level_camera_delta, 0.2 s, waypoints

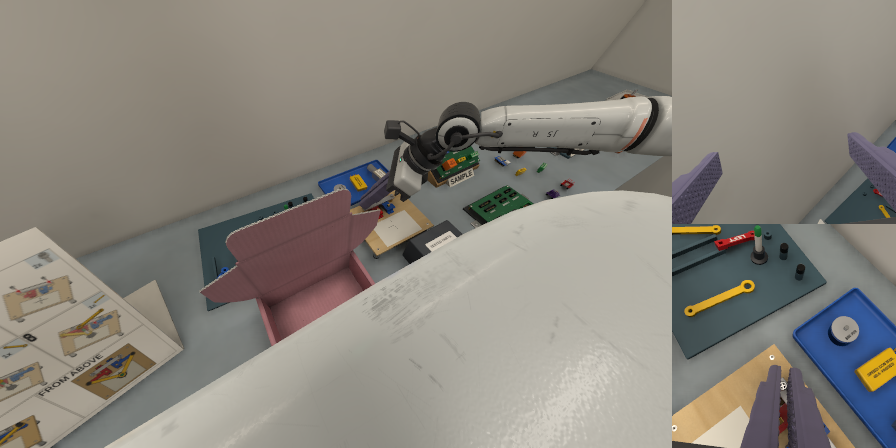R 77 430 382, -48 87 14, 28 0 96, 8. L -425 -4 68, 11 28 95, 98 13 -15, 128. Base. Head -30 54. Camera 509, 0 81 58, 100 0 0

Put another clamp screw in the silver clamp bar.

R500506500500500500492 L500500500 B500500500
